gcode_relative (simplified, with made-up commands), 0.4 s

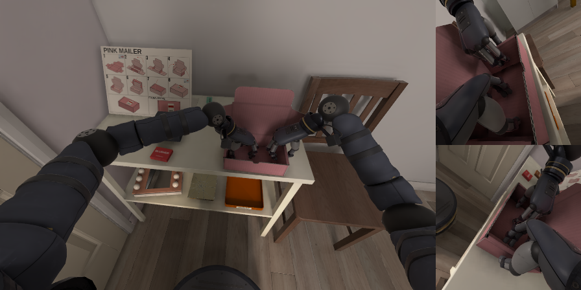R 537 -179 801, -1 -8 -100, 4 100 -8, 25, tips 15 27 124, 24 67 125, 6 68 124, -10 41 63, -21 39 57. L 543 -41 777, 0 0 -100, -27 96 0, 51, tips 15 -14 124, 23 -79 125, 6 -80 125, -10 -41 66, -21 -39 59. Base. Head 6 47. Camera 126 9 1274, 68 7 -73, 10 -99 0

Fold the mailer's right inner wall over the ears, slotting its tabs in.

T1 G91 G1 X-0.3 Y-2.5 Z0.1 A-0.3 B0.3 C0.4 S4.6
T1 M100 (thumb) -0.3 5.9 -1.9
T1 M100 (index) -0.8 -3.7 -0.5
T1 M100 (middle) 0.0 -2.3 -0.6
T1 M100 (little) -0.3 1.0 -0.8
T2 G91 G1 X0.0 Y0.0 Z0.0 A0.0 B0.0 C0.0 S53.5
T2 M100 (middle) -0.1 1.1 0.0
